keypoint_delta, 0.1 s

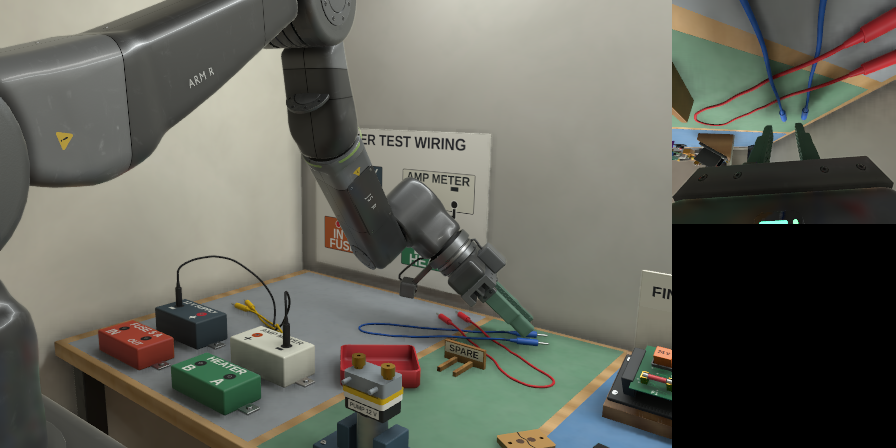R 262 312 841, 71 68 -19, 26 1 97, 31. Base. Camera 347, 0 20 98, 100 0 0

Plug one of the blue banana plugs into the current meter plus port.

R499515496504500512498499500
